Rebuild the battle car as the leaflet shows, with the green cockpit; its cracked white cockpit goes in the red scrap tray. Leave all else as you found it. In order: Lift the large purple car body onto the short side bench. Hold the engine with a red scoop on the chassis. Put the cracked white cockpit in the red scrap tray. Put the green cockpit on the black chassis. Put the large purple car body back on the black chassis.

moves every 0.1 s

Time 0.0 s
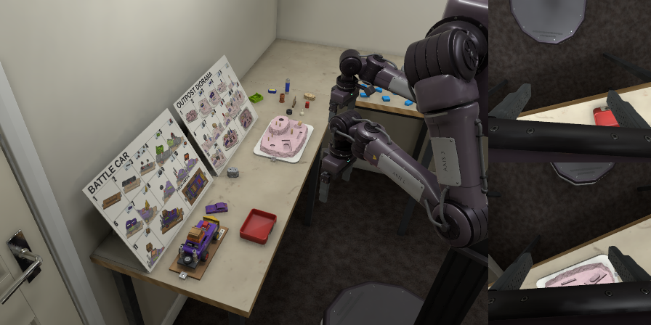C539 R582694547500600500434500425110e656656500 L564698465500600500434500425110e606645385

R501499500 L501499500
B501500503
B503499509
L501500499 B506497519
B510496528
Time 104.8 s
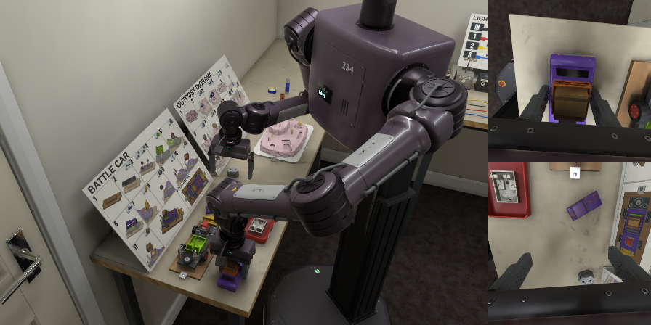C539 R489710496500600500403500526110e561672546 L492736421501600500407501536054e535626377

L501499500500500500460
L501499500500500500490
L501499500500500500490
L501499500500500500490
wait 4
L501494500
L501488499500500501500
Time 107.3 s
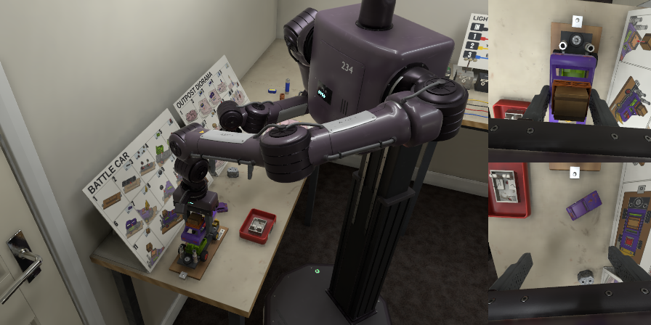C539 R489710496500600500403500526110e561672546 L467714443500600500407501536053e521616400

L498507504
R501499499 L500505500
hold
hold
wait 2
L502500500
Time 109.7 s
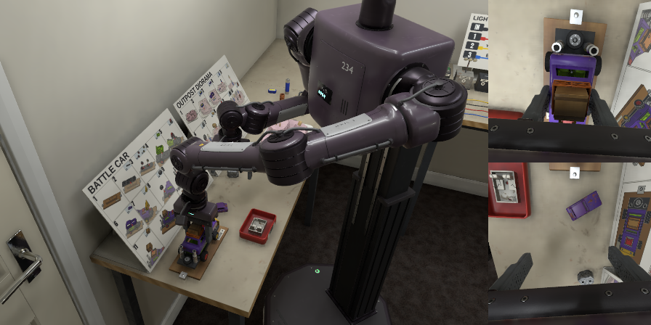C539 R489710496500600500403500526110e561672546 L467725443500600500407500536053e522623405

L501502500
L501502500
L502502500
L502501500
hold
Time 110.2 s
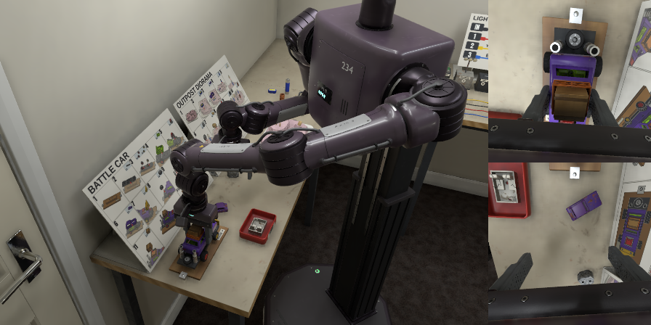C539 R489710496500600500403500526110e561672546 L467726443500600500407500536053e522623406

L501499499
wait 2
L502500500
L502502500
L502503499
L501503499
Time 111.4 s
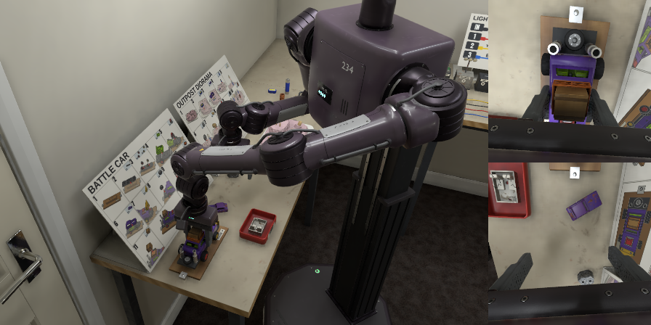C539 R489710496500600500403500526110e561672546 L467729443500600500407500536053e522625408

L501502499
L501502499
hold
hold
L501503499
L501505499
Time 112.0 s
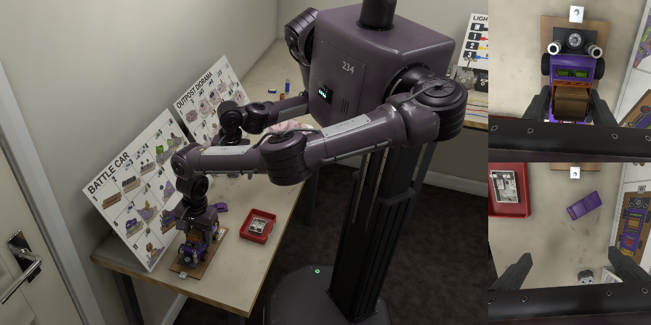C539 R490710496500600500403500526110e561672546 L467729443501600500407501536053e522625408

L501506499
L501507499
L501509499
L501510499
hold
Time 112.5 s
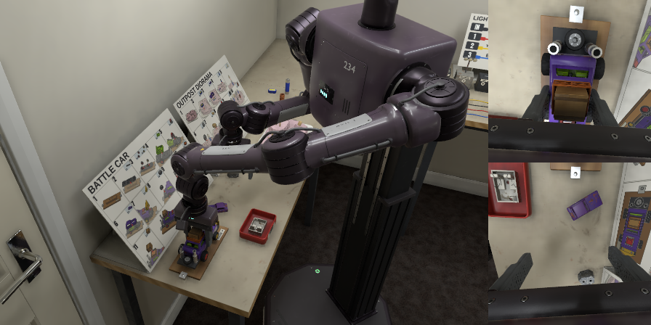C539 R490710496500600500403500526110e561672546 L467729443501600500407501536053e522625409

hold
L502508499
L502506499
L502504499e500499500
L502502499
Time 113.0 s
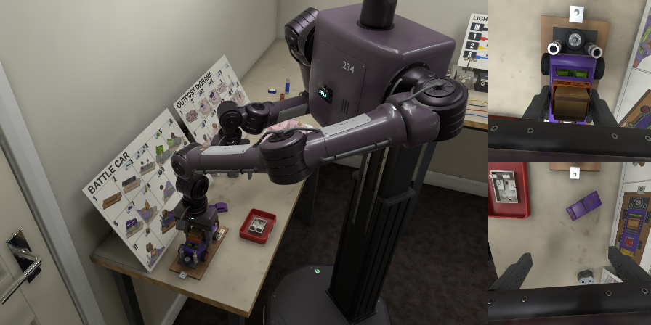C539 R489710496500600500403500526110e561672546 L467729443501600500407501536053e522625408

L502500499
L502497500
L502496499
L502495499
hold
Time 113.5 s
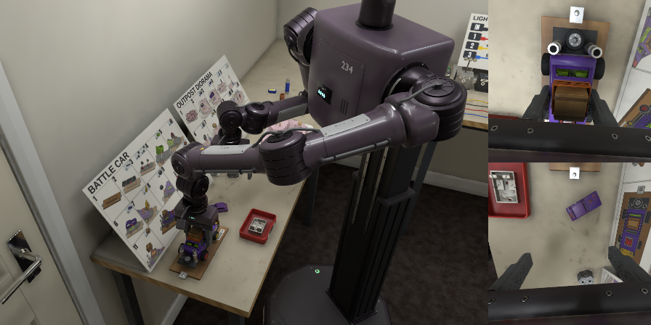C539 R489710496500600500403500526110e561671546 L467728443500600500407500536053e522624407

L501497500
hold
hold
L502500499
L502502499
L502503499
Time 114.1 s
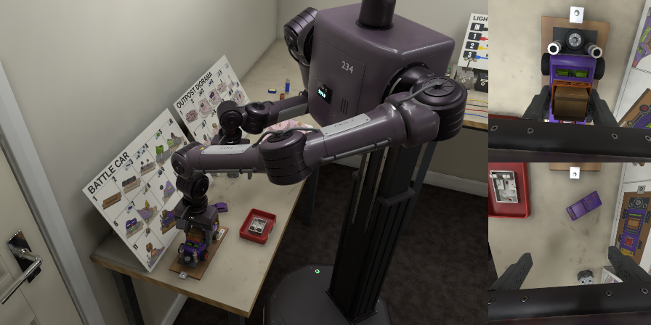C539 R489710496500600500403500526110e561671546 L467728443500600500407500536053e522624407

L501502500
L501502500
L501503500
hold
hold
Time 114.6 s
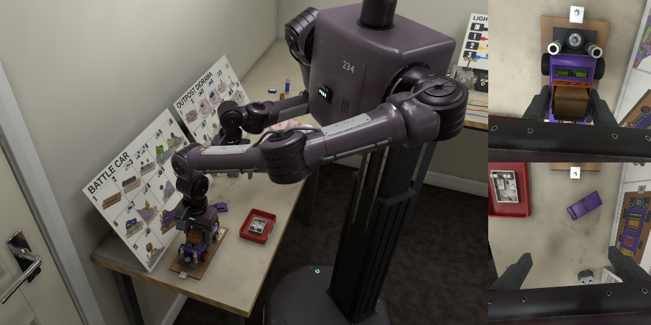C539 R490710496500600500403500526110e561671546 L467729443501600500407501536053e522625408

hold
L501501500
hold
L501500500500500501519
hold
hold
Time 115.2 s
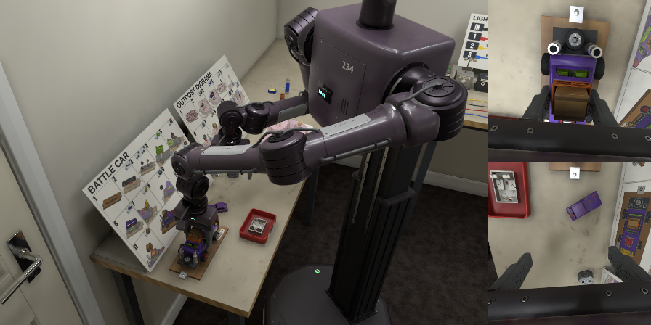C539 R489710496500600500403500526110e561672546 L467729443500600500407500536058e522624408

hold
hold
hold
hold
hold
L502494500500500500508
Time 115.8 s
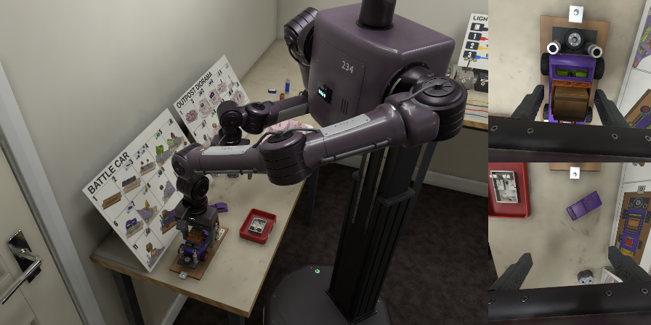C539 R489710496500600500403500526110e561671546 L467729443500600500407500536072e522625408

L502489500
L502482499
L502477498500500499500
L503473499
L506471499
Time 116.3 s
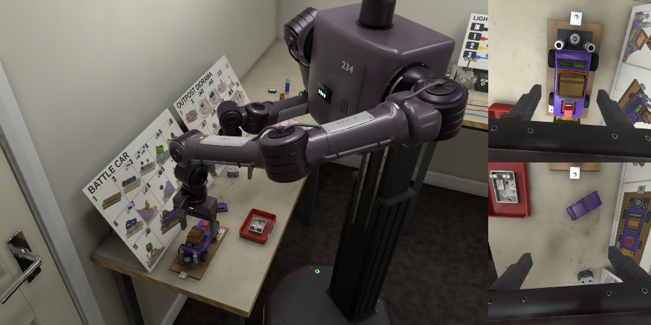C539 R489710496500600500403500526110e561671546 L467719443501600500407501536080e521619404

L509472497
L513475494e501480483
L517481491e503479481
L519487489
L517492490
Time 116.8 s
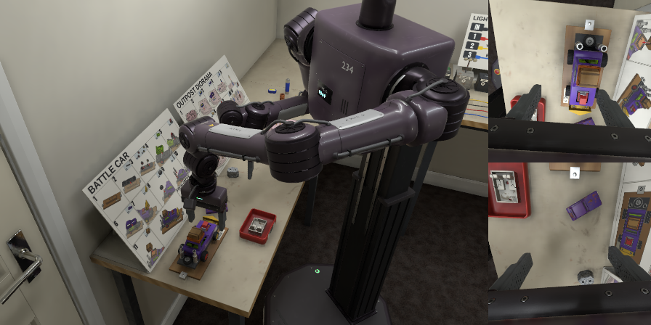C539 R489710496500600500403500526110e561672546 L475707439500600500407501536080e523610393

L513496493
L508498497
L503499499
hold
hold
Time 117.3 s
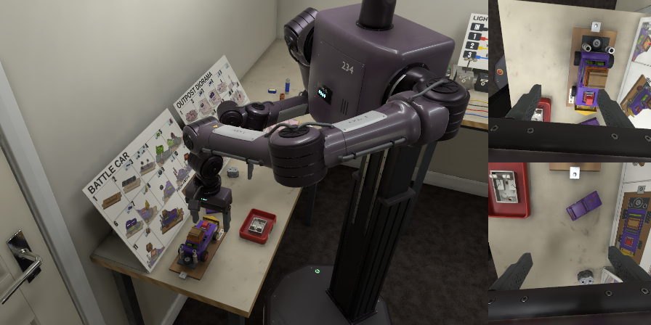C539 R489710496500600500403500526110e561672546 L477706438501600500407501536080e524609389

L507499497500500500530
L513498494
L520497490
L526497487
L531497484e514495475
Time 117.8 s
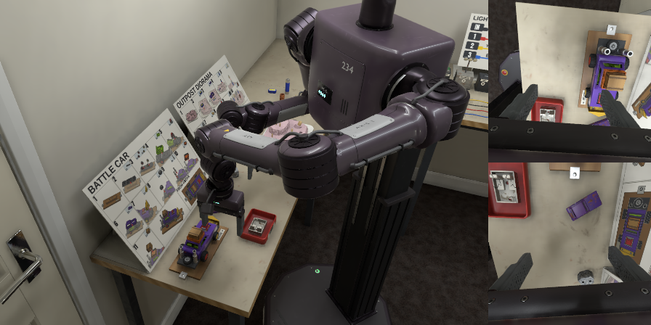C539 R489710496500600500403500525110e561672546 L487705433501600500407501536097e528609382

L534496482
L535495483
L535495484
L531496485
L528498486
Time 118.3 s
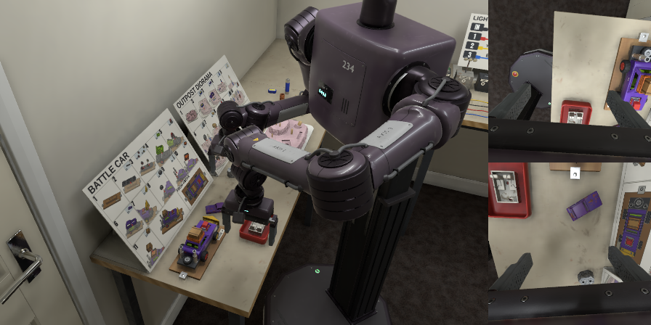C539 R489710496500600500403500526110e561671546 L503703425500600500407500536110e538606368

L521498489
L515498493
L509499496
hold
hold
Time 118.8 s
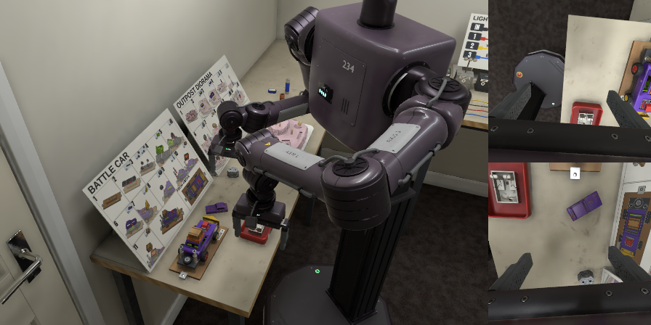C539 R489710496500600500403500526110e561671546 L510703421501600500407501536110e543606363

hold
hold
hold
hold
hold
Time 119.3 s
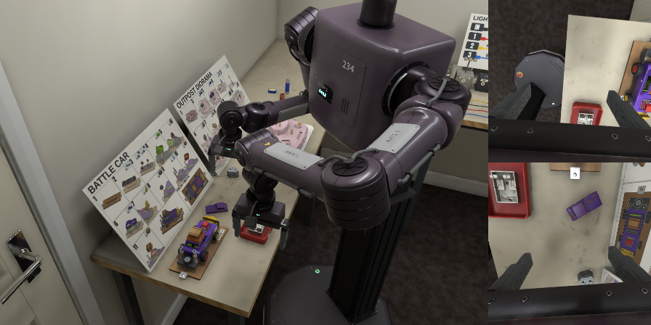C539 R489710496500600500403500526110e561671546 L510703421501600500407501536110e543606363

hold
hold
hold
hold
hold
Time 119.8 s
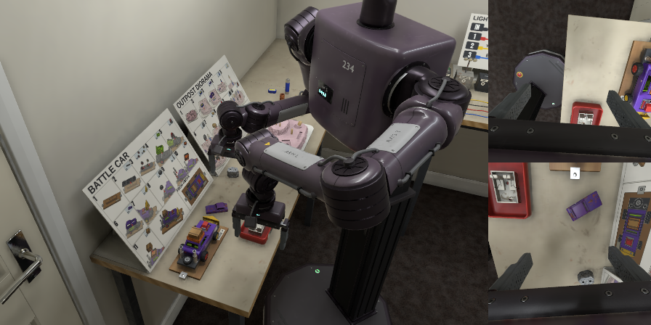C539 R489710496500600500403500526110e561671546 L510703422501600500407501536110e543606363

done
